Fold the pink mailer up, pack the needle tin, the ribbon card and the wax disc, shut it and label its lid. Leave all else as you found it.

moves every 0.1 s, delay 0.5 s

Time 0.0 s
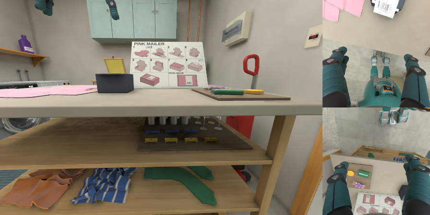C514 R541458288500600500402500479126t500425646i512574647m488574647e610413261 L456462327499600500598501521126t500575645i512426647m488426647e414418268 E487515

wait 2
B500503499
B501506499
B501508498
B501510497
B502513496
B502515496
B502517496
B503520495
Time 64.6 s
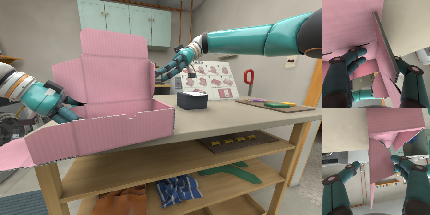C514 R503499348424553463540493409075t500454645i512542647m488550646e583479306 L455530327561562548463469587046t500533645i512471645m488469647e376482239 E487515

R500503458508498481500
R483506462508498481500
R468509470507499482500
R458510478507499482500
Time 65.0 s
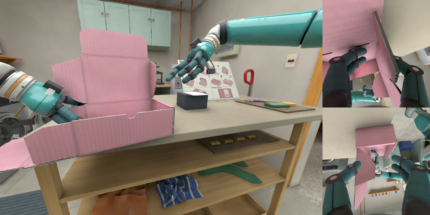C514 R516500335435568467540494408070t500456646i512543647m488543647e602475299 L455530327561563548463469587046t500533645i512471645m488469647e376482239 E487515

R456514487508498482500e447487523
R460521495508498482500
R470530503508499482500
R482539509507500484500
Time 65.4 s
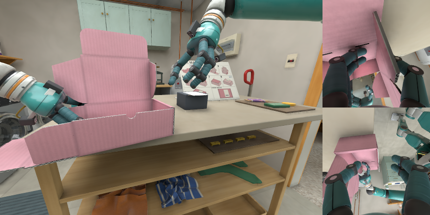C514 R512503319457587477540495408070t500456645i512543647m488543646e602468299 L455530327561563548463469587046t500533645i512471645m488469647e376482239 E487515

R491545510505500489500
R497548506503500495500
R499544503
R500536502
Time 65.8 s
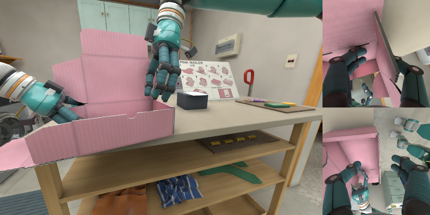C514 R496512315484598488540495409070t500456645i512543647m488543646e578464307 L455530327561563548462469587046t500533645i512471645m488469647e376482239 E487515

R500524502
R501518500
hold
Rt500497502
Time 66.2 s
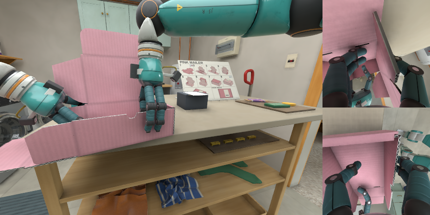C514 R494532318494600493540496408070t500456645i512543647m488543646e571472309 L455530327561563548463469587046t500533645i512471645m488469647e376482239 E487515

Rt500496502
Rt500496503
R501516500t500495503 Li500463501
R501517500 L495519497t500503501i500460500m500496500
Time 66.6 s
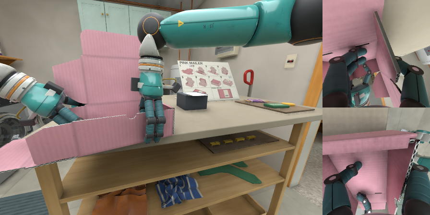C514 R493534319492600497540501408067t500458644i512543647m488543646e572473309 L455530327561562549462469587046t500533645i512471645m488469647e376483239 E487515

Rt500494502 L496509497i500459499
Rt500493502 L488504494493500502500i500459499m500497500
L474505488486499499500i500461498
Rt500491502 L464508485481499497500
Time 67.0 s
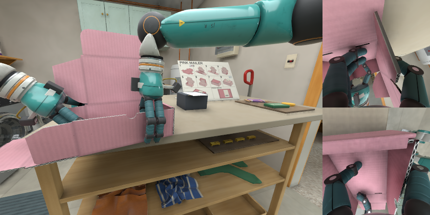C514 R493534319491600498540502408067t500458645i512543647m488543646e572473309 L455530327561562549462469587046t500533645i512472645m488469647e376483239 E487515

L461509485480499495500i500486498
Rt500491502 L472505481485499495500i500501500
Rt500490502 L492502473493500498500i500523503
Rt500489502 L510501470i500529502
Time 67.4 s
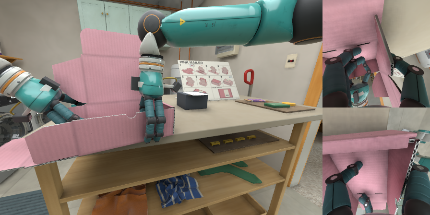C514 R493534319491600499540502408067t500459645i512543647m488543646e573473309 L450528324561567542461478590063t500536646i512446647m488465647e374480237 E487515

Rt500488502 L523502474i500526501
L531503483t500499499i500515499
Rt500488502 L536503495t500498499i500507499
Rt500488501 L536502509i500503500
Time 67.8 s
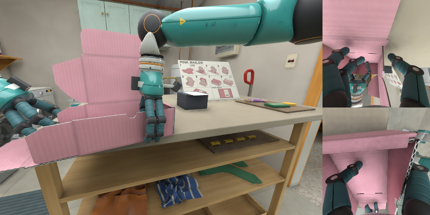C514 R494534318491600499539502408067t500459645i512543647m488543646e573473308 L440530314565571528459500591067t500536646i512438646m488465647e371478230 E487515

Rt500487501 L533502521t500497500m500502500
L514502514t500491499i500507499m500506499
Rt500486501 L483502494t500483497i500513498m500513498e493492486
L459502480t500476493i500519496m500518496
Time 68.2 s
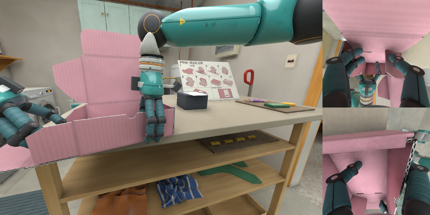C514 R494534318491600498539502408068t500458646i512543647m488543646e573473309 L453530305564571528459500591056t500537646i512463646m488465647e371476230 E487515

Rt500486500 L452502478t500480494i500516496m500517496
Rt500486500 L455502478t500491498i500510499m500507499
L461502475t500515505i500491503m500489503
L478502471t500518506m500486504
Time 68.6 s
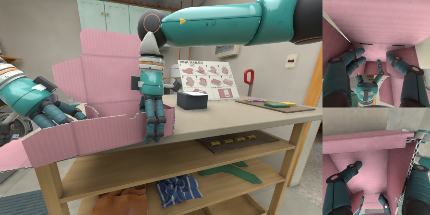C514 R493534318491600498540502408068t500458646i512543647m488543646e573473308 L457530308565571528460501592040t500529644i512470646m488472646e373477234 E487515

L494502481
L501502496
hold
R499502503500500500500 L499501503
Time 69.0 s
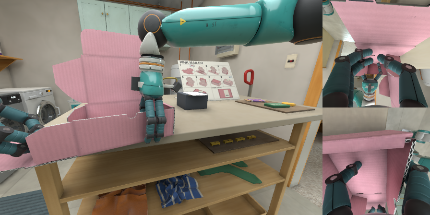C514 R494534318491600498539502408069t500457645i512543647m488543646e573473309 L438530296564571528459500591013t500514641i512483644m488484644e367470216 E487515

Rt500487501
R499501501t500498500
Rt500508500 L500501499
Rt500511500
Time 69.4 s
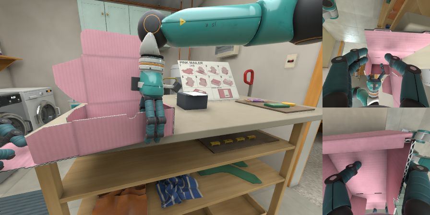C514 R494534318491600498540502408069t500457645i512543647m488543646e573473309 L437530291565571528460500591039t500528645i512473646m488473647e366467211 E487515

hold
hold
Rt500504499
R501507499497499499500 L506501491
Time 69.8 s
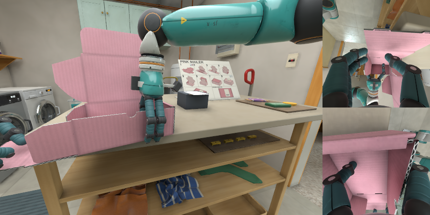C514 R494534318491600499539503408078t500447646i512543647m488543646e573472308 L437530291565571528460500591039t500529645i512473646m488473647e367466211 E487515

R502515498494499498500 L514500479501500500500
R502517497493499497500t500502500 L527500486
L538501505
L523501521
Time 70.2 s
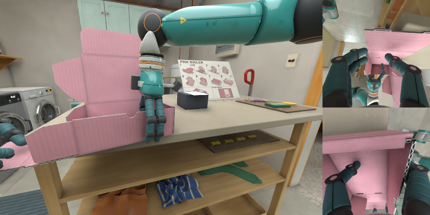C514 R494533318491600499539502408071t500455646i512543647m488543646e573472308 L437530291565571528460501591039t500529645i512473646m488473647e367466211 E487515

Rt500504502 L495500528
L484500532
Rt500503503 L490500536500499499500
L503501537
